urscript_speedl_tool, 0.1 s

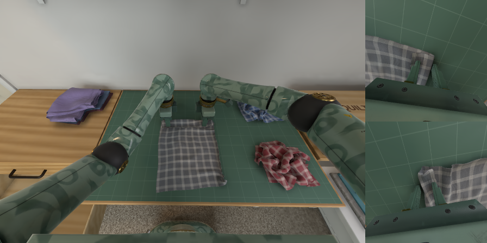R 101 510 408, 0 100 0, 5 0 -100, 30. L -69 509 406, 1 100 1, -5 -1 100, 30. Base. Head 0 52. Camera 1324, 0 78 62, 100 0 0

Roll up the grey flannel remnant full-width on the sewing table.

speedl(in_tool([-0.001, 0.016, 0.002, 0.00, 0.00, 0.00]), a=5) # right
rq_move(193) # right
speedl(in_tool([0.000, -0.016, 0.005, 0.00, 0.00, 0.00]), a=5) # left
rq_move(192) # left
set_base([0.000, 0.000, 0.00])
set_head([0.00, 0.00])
